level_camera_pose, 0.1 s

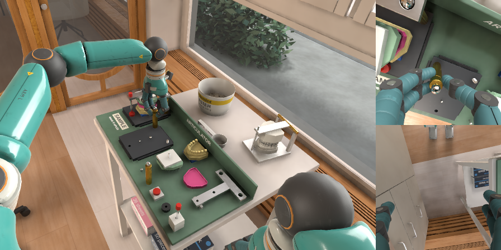R 145 472 161, 0 100 0, -41 0 91, 126, tips 0 -75 146, 12 74 147, -12 74 147. L -69 597 760, 0 100 0, 78 0 -62, 7, tips 0 12 145, 12 -12 146, -12 -12 146. Camera 1553, 5 65 76, 100 -7 0
R536618290500600500459500591126t500500500i500500500m500500500 L483649440500600500578500438007t500500500i500500500m500500500

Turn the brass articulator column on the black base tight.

L482649440500600500538500407000t500487494i500510496m500509496
